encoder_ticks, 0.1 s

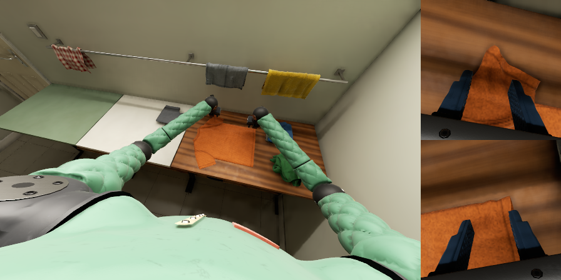R joints 35 22 -46 87 25 -80 39, 868 -119 59, 37 1 -93, 2 -100 0, 44. L joints 36 24 -43 82 25 -73 35, 918 184 59, 45 0 -89, -1 -100 -1, 44. Torso joints 857. Base. Camera 138 18 826, 57 14 -81, 24 -97 0
2445,2303,1529,3034,2334,1138,2494,44,2457,2327,1555,2980,2329,1220,2451,44,857,0,0,2048

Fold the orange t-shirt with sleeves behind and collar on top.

2443,2314,1525,3051,2353,1135,2466,44,2451,2342,1552,3007,2352,1211,2422,44,857,0,0,2048
